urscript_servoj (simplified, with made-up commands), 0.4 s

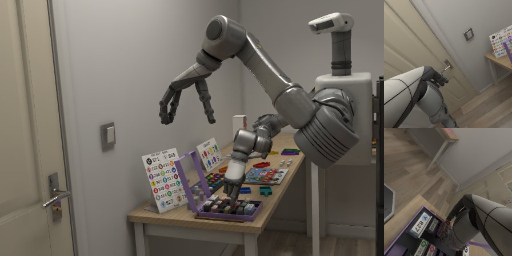R joints 56 37 -81 131 40 -66 15, 436 30 72, 19 -14 -97, 4 99 -14, 17, tips 15 28 134, 17 74 135, 7 48 68, -11 47 60. L joints -17 85 62 129 96 -96 32, 394 515 455, 0 0 -100, -100 0 0, 104, tips 9 10 133, 25 -112 135, 7 -113 135, -11 -113 131. Torso joints 745. Base. Camera -41 1554 609, 38 -91 -16, -93 -37 -6
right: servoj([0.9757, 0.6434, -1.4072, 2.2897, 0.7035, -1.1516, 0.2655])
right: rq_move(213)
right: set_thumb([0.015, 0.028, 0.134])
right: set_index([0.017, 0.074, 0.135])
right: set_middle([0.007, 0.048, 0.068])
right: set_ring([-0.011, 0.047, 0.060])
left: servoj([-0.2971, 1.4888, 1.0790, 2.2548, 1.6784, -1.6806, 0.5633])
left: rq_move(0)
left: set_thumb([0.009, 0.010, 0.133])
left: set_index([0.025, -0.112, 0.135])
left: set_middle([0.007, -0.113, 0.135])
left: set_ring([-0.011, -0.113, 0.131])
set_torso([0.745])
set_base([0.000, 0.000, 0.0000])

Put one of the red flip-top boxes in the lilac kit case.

right: servoj([0.9457, 0.6358, -1.4252, 2.2575, 0.6697, -1.1277, 0.2479])
right: rq_move(251)
right: set_thumb([0.014, 0.040, 0.131])
right: set_index([0.018, 0.062, 0.132])
